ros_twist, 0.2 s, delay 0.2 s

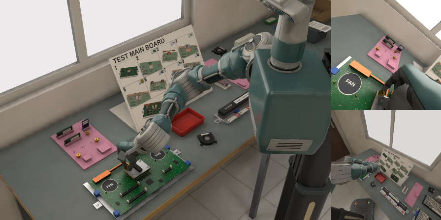R 472 -74 855, 7 -1 -100, 70 -71 6, 4, tips 15 33 125, 16 60 126, 6 45 63, -10 43 56, -22 41 51. Base. Camera 312 808 1802, 3 -78 -63, -100 -3 0

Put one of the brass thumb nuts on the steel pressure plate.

twist: {linear: {x: 0.000, y: 0.000, z: 0.000}, angular: {x: 0.00, y: 0.00, z: 0.00}}
gripper: {position: 0.008}
thumb: {thumb_x: 0.004, thumb_y: -0.005, thumb_z: 0.004}
index: {index_x: 0.000, index_y: 0.008, index_z: 0.003}
middle: {middle_x: 0.000, middle_y: 0.000, middle_z: 0.000}
ring: {ring_x: 0.000, ring_y: 0.000, ring_z: 0.005}
little: {little_x: 0.000, little_y: 0.000, little_z: 0.000}
cmd_vel: {linear: {x: 0.000, y: 0.000}, angular: {z: 0.00}}
